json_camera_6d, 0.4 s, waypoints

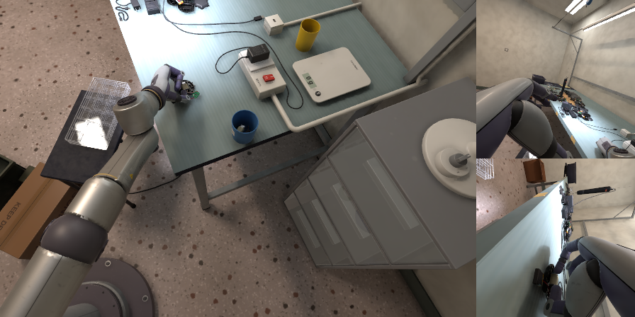R -160 -219 825, 62 -7 78, -34 -92 19, 1, tips 17 32 113, 25 68 115, 5 32 78, -11 28 70. L -490 -52 424, 63 -29 72, 42 91 1, 106, tips 17 12 136, 28 -115 137, 5 -116 138, -18 -116 134. Camera 1456, 6 -38 -92
{"right": {"position": [-0.160, -0.219, 0.825], "rotation": [-0.708, 0.386, 0.591, -0.342, -0.920, 0.191], "gripper": 0.001, "thumb": [0.017, 0.032, 0.113], "index": [0.025, 0.068, 0.115], "middle": [0.005, 0.032, 0.078], "ring": [-0.011, 0.028, 0.070]}, "left": {"position": [-0.490, -0.052, 0.424], "rotation": [0.658, -0.294, -0.693, 0.416, 0.909, 0.009], "gripper": 0.106, "thumb": [0.017, 0.012, 0.136], "index": [0.028, -0.115, 0.137], "middle": [0.005, -0.116, 0.138], "ring": [-0.018, -0.116, 0.134]}}

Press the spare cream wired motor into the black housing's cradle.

{"right": {"position": [-0.160, -0.218, 0.826], "rotation": [-0.708, 0.386, 0.592, -0.342, -0.920, 0.191], "gripper": 0.000, "thumb": [0.017, 0.035, 0.112], "index": [0.025, 0.063, 0.112], "middle": [0.005, 0.032, 0.079], "ring": [-0.011, 0.028, 0.070]}, "left": {"position": [-0.490, -0.052, 0.424], "rotation": [0.658, -0.294, -0.693, 0.416, 0.910, 0.008], "gripper": 0.106, "thumb": [0.017, 0.012, 0.136], "index": [0.028, -0.115, 0.137], "middle": [0.005, -0.116, 0.138], "ring": [-0.018, -0.116, 0.134]}}
